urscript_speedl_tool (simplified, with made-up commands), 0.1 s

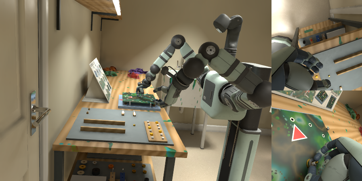R 68 450 1616, -1 100 0, -48 0 87, 7, tips 14 25 91, 16 50 92, 6 38 53, -9 36 47. L 101 233 872, -61 24 76, -15 -97 19, 25, tips 12 -21 105, 18 -58 106, 4 -58 106, -10 -58 102. Base. Camera 500, 2 24 97, 100 -9 0

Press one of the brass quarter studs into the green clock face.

right: speedl(in_tool([-0.003, -0.003, 0.004, -0.04, -0.02, 2.04]), a=5)
right: rq_move(255)
right: set_thumb([0.000, 0.000, 0.000])
right: set_index([0.000, 0.000, 0.000])
right: set_middle([0.000, 0.000, 0.000])
right: set_ring([0.000, 0.000, 0.000])
left: speedl(in_tool([0.000, 0.000, 0.000, 0.00, 0.00, 0.00]), a=5)
left: rq_move(176)
left: set_thumb([0.000, 0.000, 0.000])
left: set_index([0.000, 0.000, 0.000])
left: set_middle([0.000, 0.000, 0.000])
left: set_ring([0.000, 0.000, 0.000])
set_base([0.000, 0.000, 0.00])
